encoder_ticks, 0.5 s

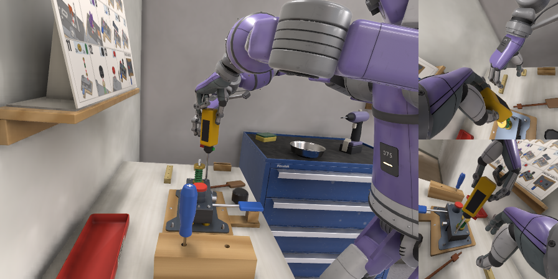R joints 41 100 -36 112 134 -30 -55, 430 -343 194, 15 14 -98, 71 67 21, 60, tips 15 9 124, 24 84 126, 6 84 125, -10 40 66. L joints 119 -5 -89 87 70 -66 49, 434 -239 265, -1 2 -100, -65 76 2, 35, tips 17 -19 124, 24 -70 125, 7 -70 125, -10 -43 56. Torso joints 454. Base. Camera 552 501 403, -16 -95 -26, -99 14 9
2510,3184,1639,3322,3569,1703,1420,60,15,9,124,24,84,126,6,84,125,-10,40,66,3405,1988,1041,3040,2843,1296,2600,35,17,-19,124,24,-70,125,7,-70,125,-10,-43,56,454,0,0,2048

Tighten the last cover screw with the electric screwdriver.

2509,3182,1642,3320,3567,1701,1422,60,15,9,124,24,84,126,6,84,125,-10,40,67,3394,1989,1033,3041,2831,1303,2603,20,21,-64,105,21,-47,117,6,-49,117,-10,-44,56,454,0,0,2048
